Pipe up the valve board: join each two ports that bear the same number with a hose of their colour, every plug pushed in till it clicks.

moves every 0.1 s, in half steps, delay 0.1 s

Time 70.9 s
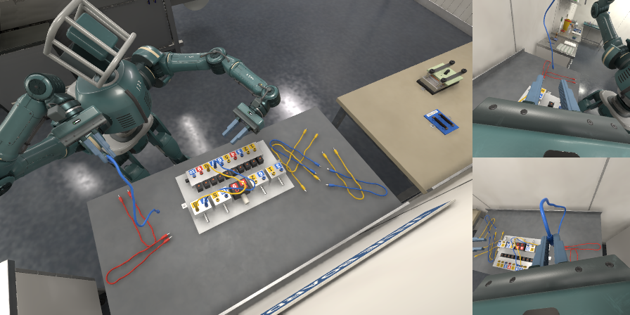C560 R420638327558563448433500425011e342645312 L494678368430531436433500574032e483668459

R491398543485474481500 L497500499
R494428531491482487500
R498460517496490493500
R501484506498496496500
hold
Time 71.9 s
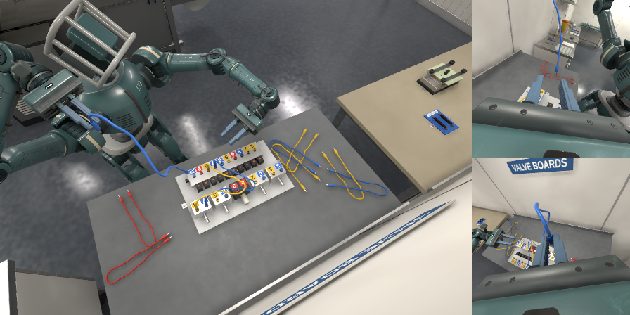C560 R419618335574550454447500415011e341639317 L493678367429530437434500575032e483669459

hold
hold
hold
hold
hold
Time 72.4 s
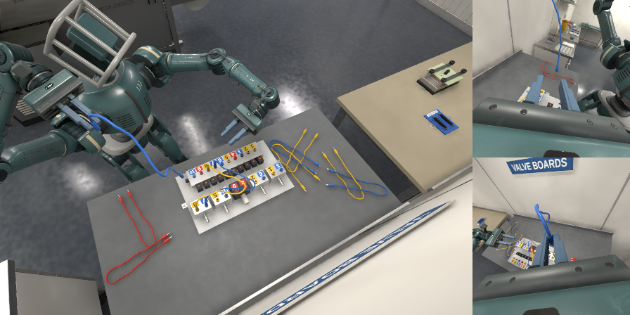C560 R419618335573550454447500415011e341639317 L493678367429530437434500575032e483669459

hold
hold
hold
hold
hold
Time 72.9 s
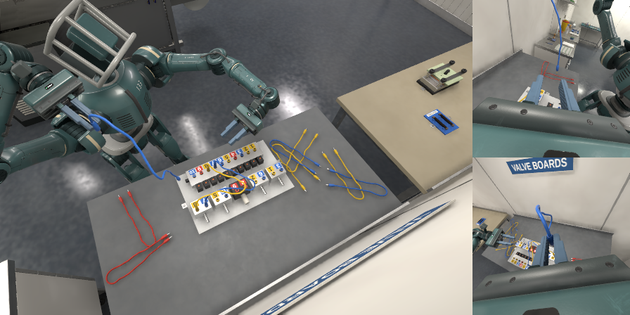C560 R419618335573550454447500415011e341639317 L493678367429530437434500575032e483669459

hold
hold
hold
hold
hold
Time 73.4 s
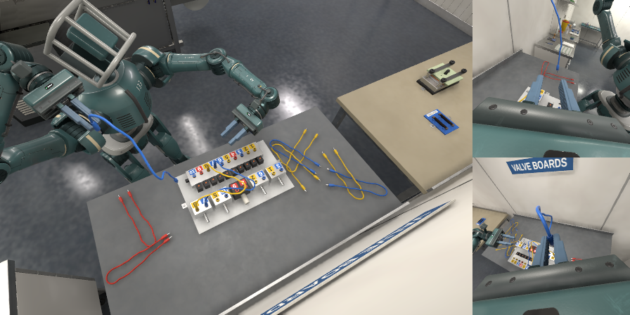C560 R419618335573550454447500415011e341639317 L493678367429530437434500575032e483669459

hold
hold
hold
hold
hold
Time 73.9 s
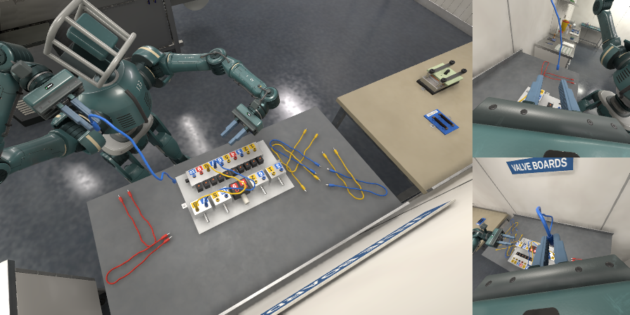C560 R419618335573550454447500415011e341639317 L493678367429530437434500575032e483669459

hold
hold
hold
hold
hold
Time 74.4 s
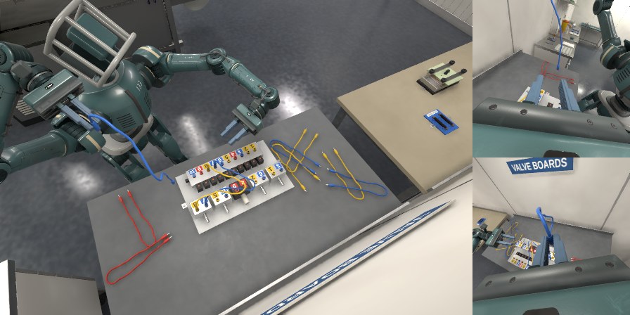C560 R419618335573550454447500415011e341639317 L493678367429530437434500575032e483669459

hold
hold
hold
hold
hold
